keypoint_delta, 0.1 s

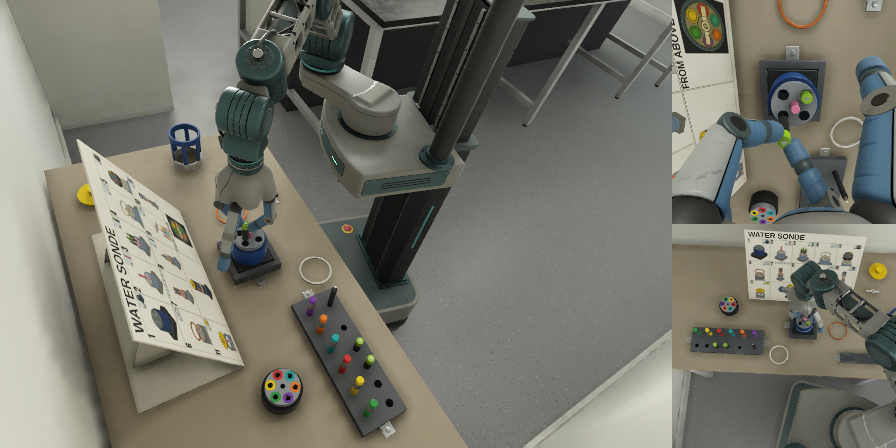R -72 667 541, 0 100 0, 97 0 -25, 7, tips 0 -14 156, 100 0 155, 0 13 157, -109 0 151. Camera 819, 13 76 64, 99 -16 0

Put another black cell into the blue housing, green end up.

R500508500507500498493500501t500517490i498500501m500472481r500500500
